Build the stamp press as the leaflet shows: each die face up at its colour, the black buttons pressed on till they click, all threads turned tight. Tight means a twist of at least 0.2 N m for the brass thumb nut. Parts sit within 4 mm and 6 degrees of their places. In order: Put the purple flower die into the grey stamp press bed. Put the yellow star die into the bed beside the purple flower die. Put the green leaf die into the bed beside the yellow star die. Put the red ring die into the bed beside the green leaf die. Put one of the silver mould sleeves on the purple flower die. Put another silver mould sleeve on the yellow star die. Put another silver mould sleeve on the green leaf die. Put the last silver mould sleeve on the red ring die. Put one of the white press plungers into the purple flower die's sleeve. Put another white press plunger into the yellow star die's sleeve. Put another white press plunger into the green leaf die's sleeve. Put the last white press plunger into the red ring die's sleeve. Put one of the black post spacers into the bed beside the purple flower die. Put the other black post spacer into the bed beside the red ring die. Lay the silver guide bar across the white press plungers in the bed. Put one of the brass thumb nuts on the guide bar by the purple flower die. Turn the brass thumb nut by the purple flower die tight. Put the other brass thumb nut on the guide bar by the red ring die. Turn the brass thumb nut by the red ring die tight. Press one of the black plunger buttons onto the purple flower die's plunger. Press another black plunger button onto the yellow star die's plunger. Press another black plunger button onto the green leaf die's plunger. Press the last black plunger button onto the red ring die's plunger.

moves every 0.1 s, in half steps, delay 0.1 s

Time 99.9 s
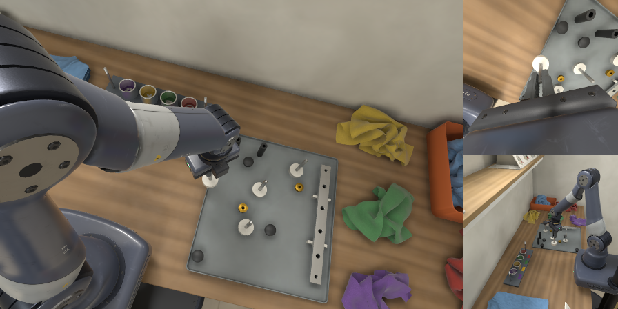C567 R505667311501600500587499549009e469541275

R420500597
R419500596
R417500597
R417502597
R420502595
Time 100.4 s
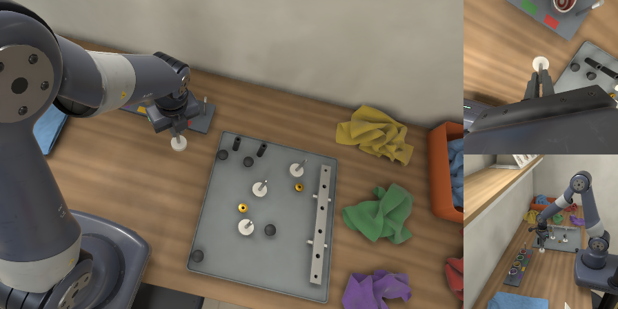C567 R483667337501600500587500549009e460543287

R420500595
R419500596
R420500595501502502500
R419500596
R419500596
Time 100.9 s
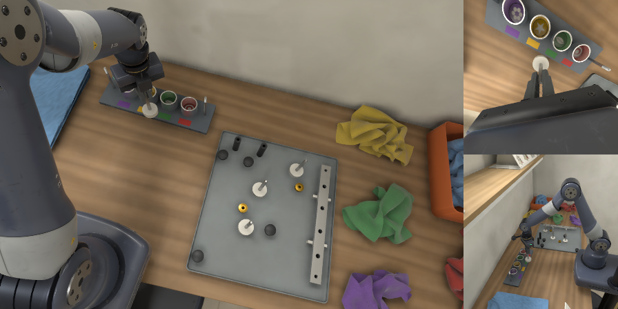C567 R460667364500600500588500548009e451551302

R423500591
R428500584
R449500562
R473500534
R489498514
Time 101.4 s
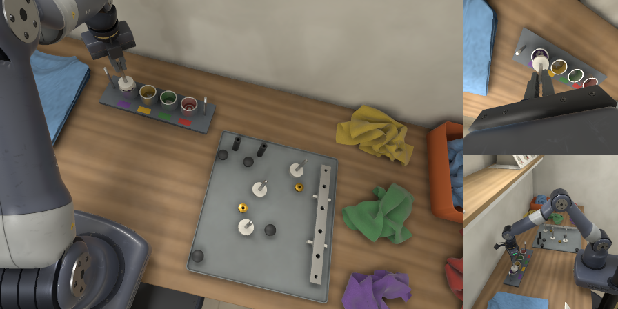C567 R444667383500600500588500548009e444560313

R496498502
hold
hold
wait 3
R503496496
hold
